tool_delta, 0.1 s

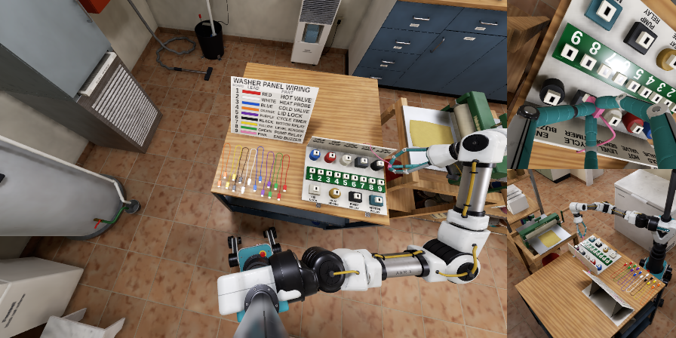R 611 718 286, -27 95 13, -94 -29 17, 5, tips 0 -1 198, 11 6 200, -12 6 200. Base. Head -11 69. Camera 887, -1 93 36, 100 1 0

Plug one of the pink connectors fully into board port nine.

R461558460487483498503t500502499i473494489m527495490 B500500500
